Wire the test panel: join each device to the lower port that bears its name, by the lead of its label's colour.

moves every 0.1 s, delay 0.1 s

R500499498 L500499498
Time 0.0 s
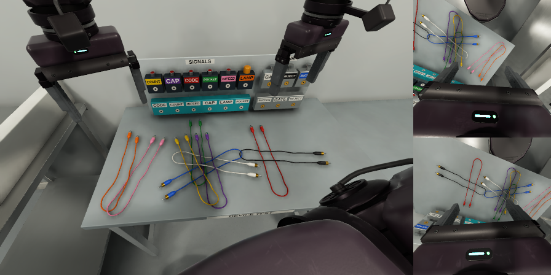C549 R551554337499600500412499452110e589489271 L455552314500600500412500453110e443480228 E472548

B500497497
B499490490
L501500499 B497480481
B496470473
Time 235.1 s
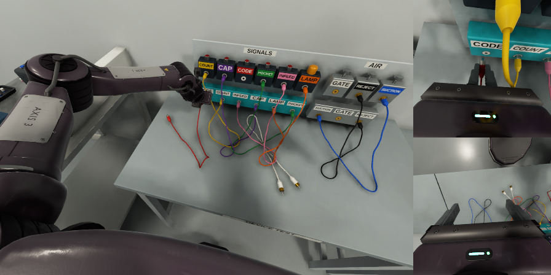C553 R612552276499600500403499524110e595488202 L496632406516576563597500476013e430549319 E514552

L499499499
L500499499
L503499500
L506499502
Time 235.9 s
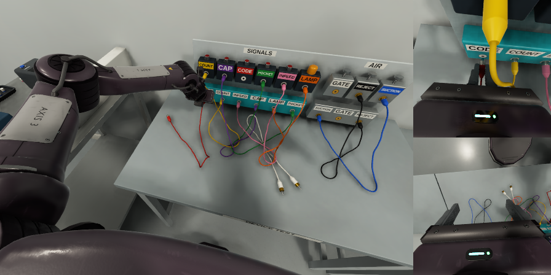C553 R612552276499600500403499524110e595488202 L499632408516577562597500476013e434550320 E514552

L501499508
L502498509
L503499514
L504499519
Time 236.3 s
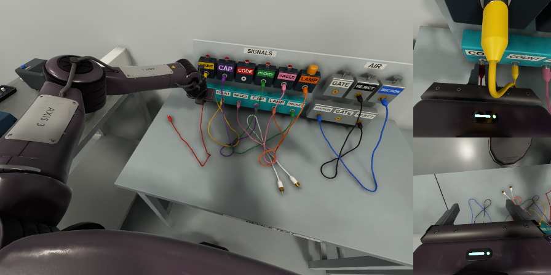C553 R612552277499600501403499524110e596488203 L500633412515577561597500475013e438551322 E514552

L503498516
L502498514
L500498505e497495500
L498498497e488495499
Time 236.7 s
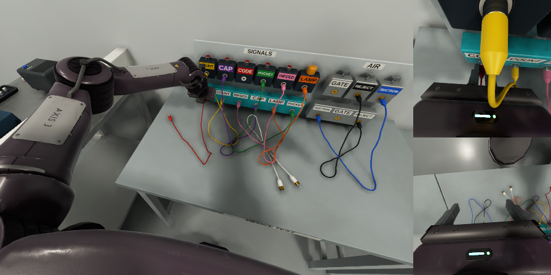C553 R612552277499600500403499524110e596488204 L500633413515578561597500475011e439550322 E514552

L498498493e491496499
Le497499500
hold
hold
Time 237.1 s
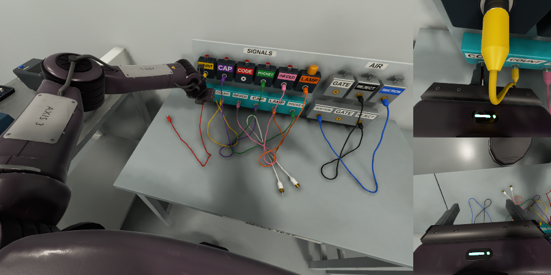C553 R611552276499600500403499524110e595488201 L499632411516576563597500476004e436549320 E514552

hold
hold
L499500497499501500516
hold
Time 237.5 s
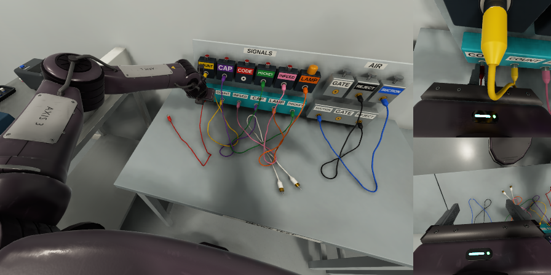C553 R612552276499600500403499524110e595488201 L499632411516576563597500476011e436549320 E514552

hold
hold
hold
hold
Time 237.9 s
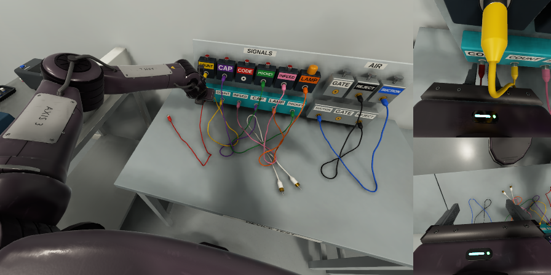C553 R612552276499600500403499524110e595488202 L499632410516577562597500475023e436549320 E514552

hold
hold
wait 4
L498499499
hold
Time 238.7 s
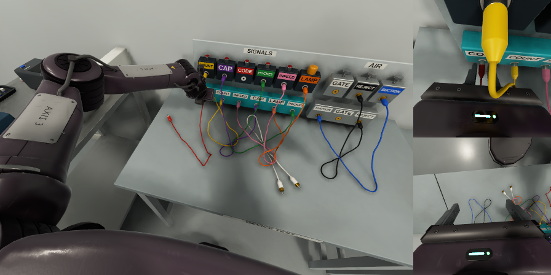C553 R612552276499600500403499524110e595488202 L499632410516577562597500475023e436549320 E514552

hold
L499499500
L500499501500500500477
hold
